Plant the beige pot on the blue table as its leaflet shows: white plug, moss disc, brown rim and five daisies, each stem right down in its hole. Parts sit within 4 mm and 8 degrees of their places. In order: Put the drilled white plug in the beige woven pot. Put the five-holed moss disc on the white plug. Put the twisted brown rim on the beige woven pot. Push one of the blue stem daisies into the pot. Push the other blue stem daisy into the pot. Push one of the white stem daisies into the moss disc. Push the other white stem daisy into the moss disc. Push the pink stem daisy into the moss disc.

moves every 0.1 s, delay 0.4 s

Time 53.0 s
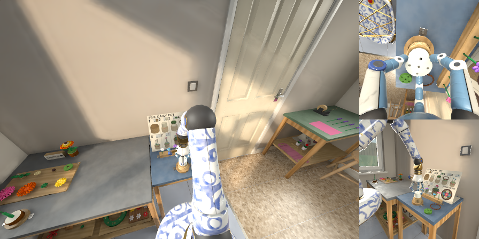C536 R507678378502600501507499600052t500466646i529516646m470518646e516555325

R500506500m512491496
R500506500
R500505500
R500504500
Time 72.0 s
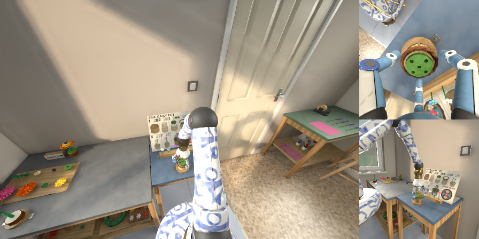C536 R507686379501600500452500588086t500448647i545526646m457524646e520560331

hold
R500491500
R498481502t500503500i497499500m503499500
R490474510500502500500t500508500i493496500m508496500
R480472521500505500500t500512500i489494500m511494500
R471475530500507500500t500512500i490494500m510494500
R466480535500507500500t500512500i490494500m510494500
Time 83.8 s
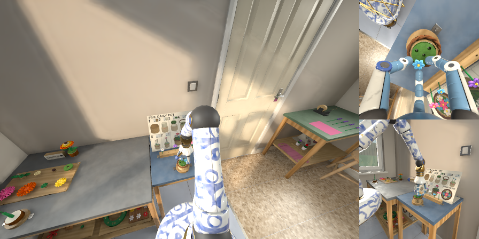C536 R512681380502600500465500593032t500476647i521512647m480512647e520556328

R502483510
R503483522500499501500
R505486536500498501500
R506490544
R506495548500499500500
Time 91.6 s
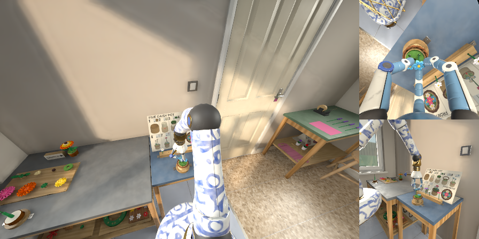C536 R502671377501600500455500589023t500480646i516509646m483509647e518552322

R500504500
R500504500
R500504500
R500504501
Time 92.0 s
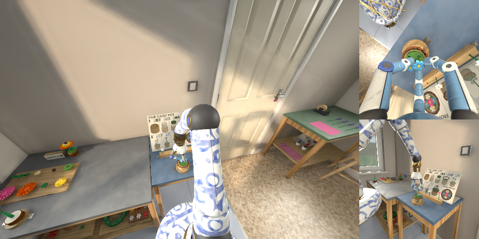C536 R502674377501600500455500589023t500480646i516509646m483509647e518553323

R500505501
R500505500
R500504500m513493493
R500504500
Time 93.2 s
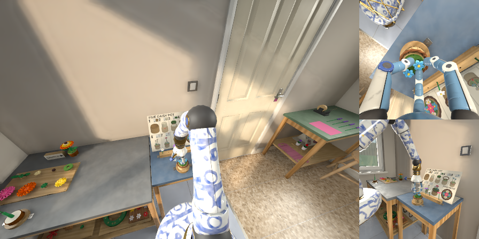C536 R502680377501600500455500589023t500480646i517509646m483509646e517556327

Rt500508497i490494496m509495496
Rt500503499i497498499m503498499
Rt500499500i501500500m499500500
Rt500499500i501500500m499500500
Rt500498500i501501500m499501500
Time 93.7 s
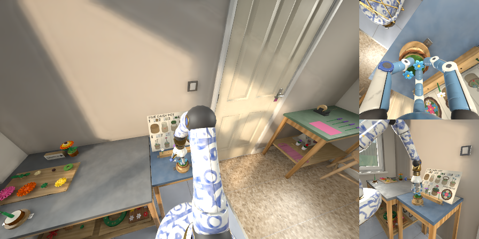C536 R502681377501600500455500589023t500480646i517509646m483509646e517556327

Rt500498500i502501500m498501500
Ri502501499
hold
Ri502501500m499501500
Rm499501500
hold
Rt500499500
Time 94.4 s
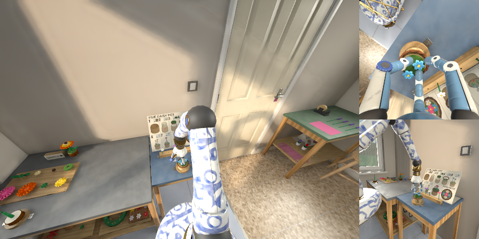C536 R502681377501600500455500589030t500477646i519511647m480511647e517556327

hold
R500498500
R500492500
R498485502500501500500t500499500i501501500m498501500
R488482510500502500500
R476482518500502500500t500499500i501501500
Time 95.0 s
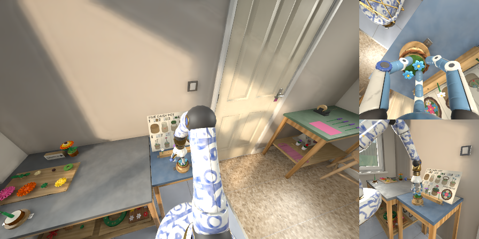C536 R502681377501600500455500589032t500476646i521512647m479512647e517556327

R466487526500503500500
R459491531500504500500
R456495533500504500500
R457498532500504501500
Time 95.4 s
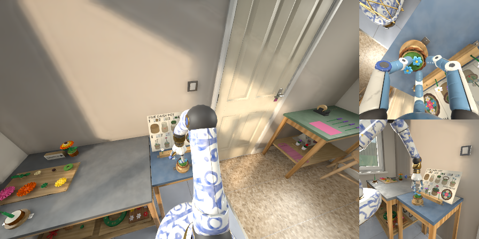C536 R500675379501600500456500590034t500475647i522512647m478513647e516555325

R460502530501503501500
R466507526501503500500
R478510517
R490511508501501501500
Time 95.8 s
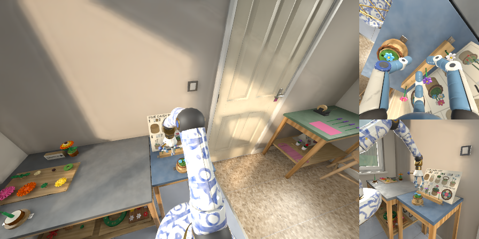C536 R483671392502600500461501592036t500474647i522513647m477513647e508561331

R497507503
hold
hold
hold
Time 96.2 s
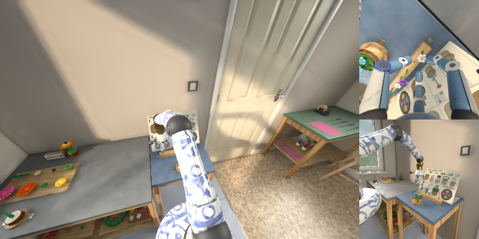C536 R469673402502600499465501594036t500474647i522513647m477513647e500573338

hold
R501506500
R501512500t500503500i497499500m503499500
R499514501501500500500t500505500i495497500m505497500
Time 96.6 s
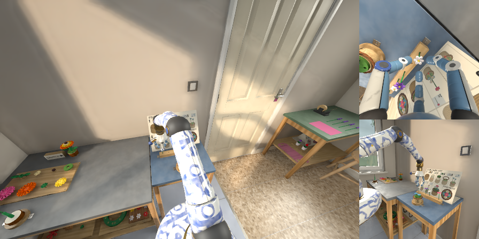C536 R468675403501600500466500594036t500474647i522513647m477513647e499574339

R498512502
R499507501t500505500i495497500m505497500
Rt500505500i495497500m505497500
Rt500503499i496498498m504498498
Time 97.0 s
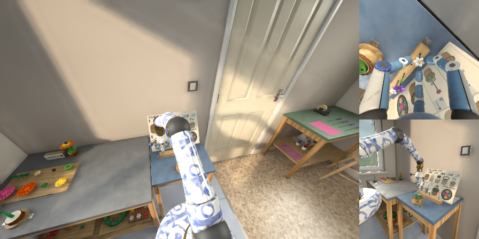C536 R468678403501600500466500594035t500475647i522513647m478513647e499575340

Rt500506497i491495495m510495495
Rt500510495i486492492m514492492
Rt500510495
hold
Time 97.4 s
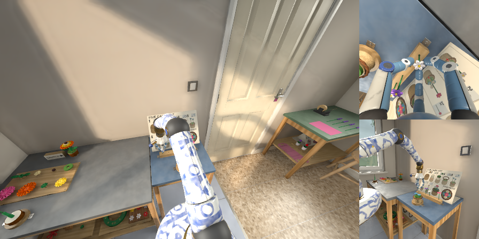C536 R468681404501600501466499594025t500480647i518510648m482510648e498577341

hold
R500495500
R500489500
R500484499
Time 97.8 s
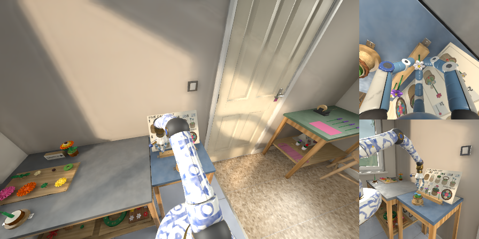C536 R468681404501600501466499594023t500480646i517510646m483510646e498577340

R500481499
R500479500
R500479500
R500483500
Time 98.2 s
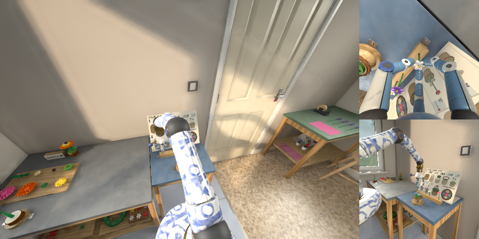C536 R468678404500600501466499594023t500480646i517510646m483510646e498576340

R500489500
R500495500
hold
hold
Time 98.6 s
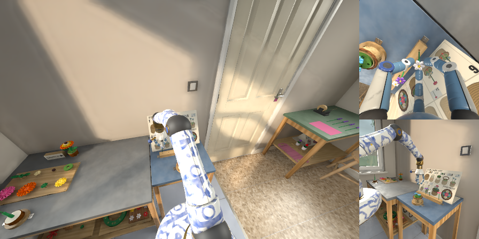C536 R468669404500600501466499594023t500481646i517510646m483510646e499572337

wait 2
R505494498
R511488494
R523485487500500499500
R534485482
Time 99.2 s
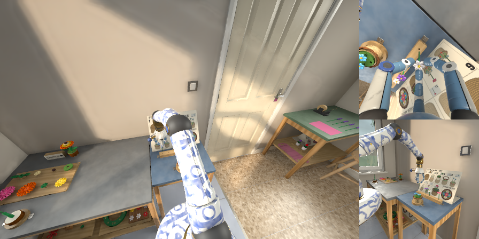C536 R468667404501600501466499594023t500481646i517510646m483510646e500571337

R541486478500499499500
R543489477
R544492476500500499500
R544495476i488491493m514493493
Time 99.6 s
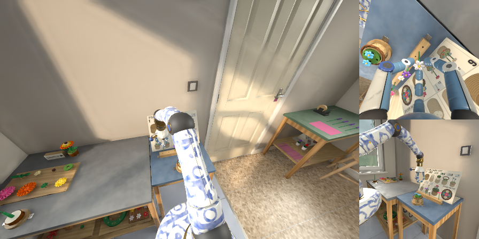C536 R473663401501600501466499594023t500481646i517510646m483510646e503566333

R539499479500500499500
R533503482500500499500
R521507489
R509509495
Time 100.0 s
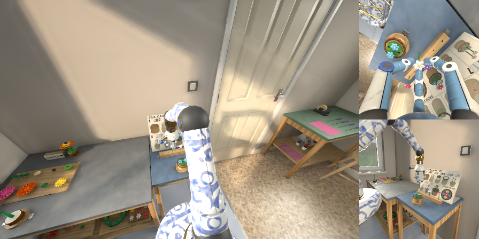C536 R491658391502600502465498594023t500481646i517510646m483510646e512554324

R503506499
R501502499
hold
hold
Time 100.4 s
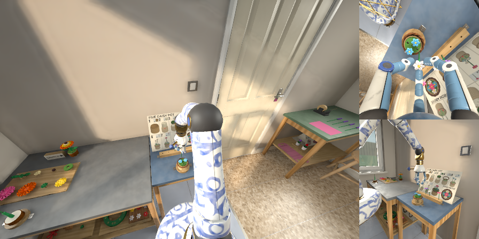C536 R505660383502600503465498594023t500480646i517509646m483510646e517549318

hold
R500501500
R500502500
R500504500i487493494
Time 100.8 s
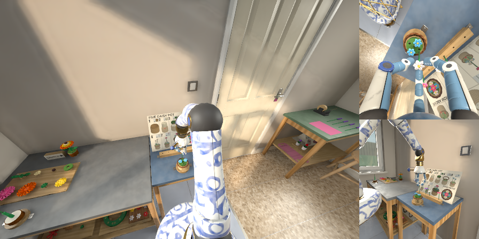C536 R506661383503600503465498594023t500480646i517509646m483510646e518549318

R500504500
R500504500
R500504500
R500504500
R500504500
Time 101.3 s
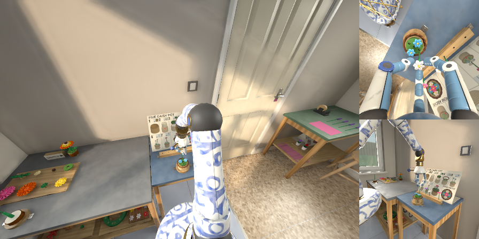C536 R506662383503600503465499594023t500480646i517509646m483510646e518550319

R500504500
R500504500
R500504499
R500505499
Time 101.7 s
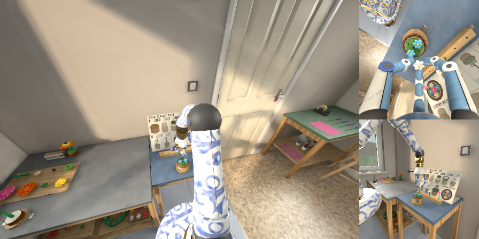C536 R506664383503600502465499594023t500480646i517510646m483510646e517550320

R500505500
R500504501
R500504500
R500504500
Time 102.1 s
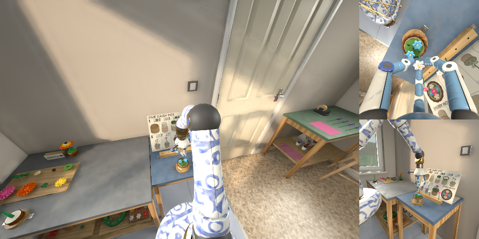C536 R506666383503600502465499594023t500480646i517510646m483510646e517551321

R500504500
R500504500
R500505500
R500505500
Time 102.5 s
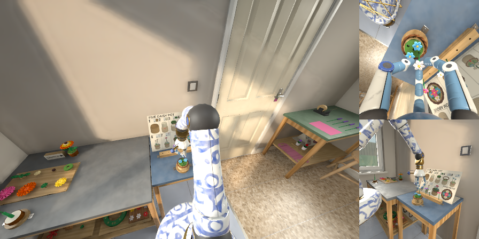C536 R506668383503600503465499594023t500480646i517510646m483510646e517552322

R501504500
R501504500
R501504500
R500504500
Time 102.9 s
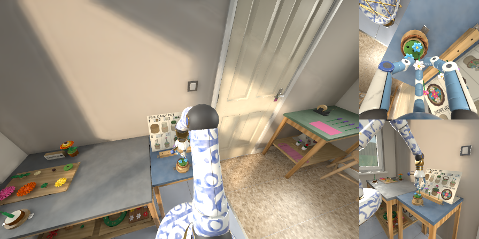C536 R506670383503600503465499594023t500480646i517510646m483510646e517553323

R500504500
R500505500i487492493m513492493
R501505500
R501504500
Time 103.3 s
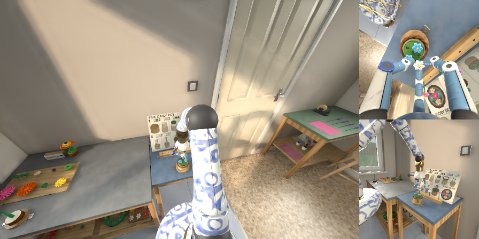C536 R506672383503600502465499594023t500480646i517510646m483510646e517554324

R500504500
R500505500
R500505500
R500505500
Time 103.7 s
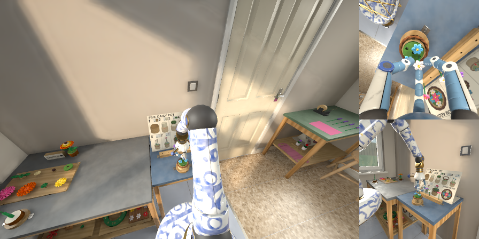C536 R506674383503600503465498594023t500480646i517509646m483509646e517554325

hold
R500501500
hold
hold
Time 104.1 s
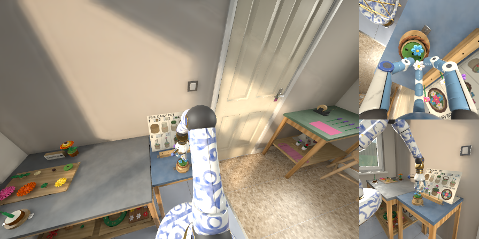C536 R506676383503600502465499594023t500480646i517509646m483509646e516555326

Rt500505498i493496497m507496497
Rt500501500i499500500m501500500
Rt500499500i501500500m499501500
R500500500t500498500i501501500m499501500
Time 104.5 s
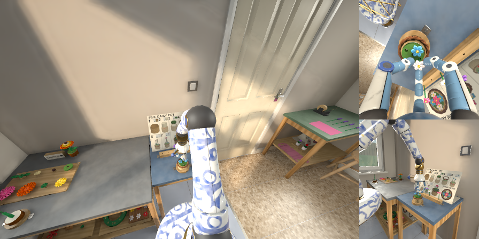C536 R506677383503600503465498594023t500480646i517509646m483509646e516556327

Ri502501499m498501499
Rt500498500
hold
Ri502501501
Rm499501501
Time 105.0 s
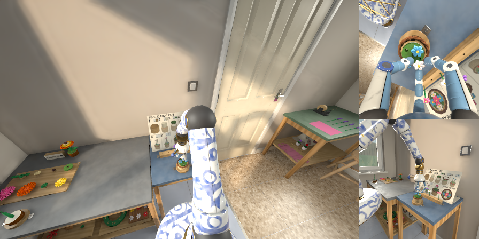C536 R506677383503600503465498594028t500478646i518510647m481511647e516556327

hold
Rt500499500
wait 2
R500492500
R500484502500501500500t500499500i502501500m499501500
R499481515500506500500e503499499
R497483530499511500500t500499500
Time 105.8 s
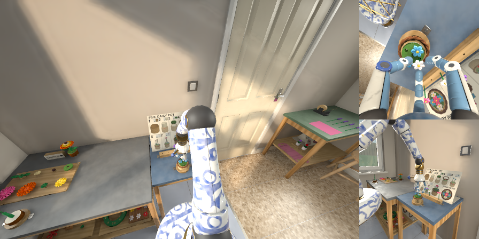C536 R506677383503600503465498594033t500476647i521512647m479512647e516556327

R496490541499515501500
R496497546499517501500
R496505546499517501500
R496511541500515501500
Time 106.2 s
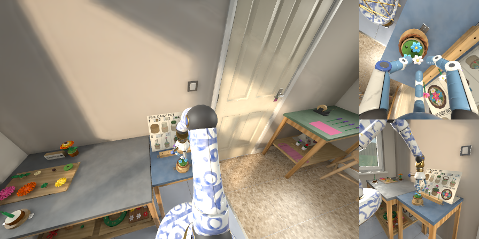C536 R506672386503600503468498595034t500475647i522512647m478513647e517555326

R498513527501510501500
R499513512501505501500
R500508503
hold
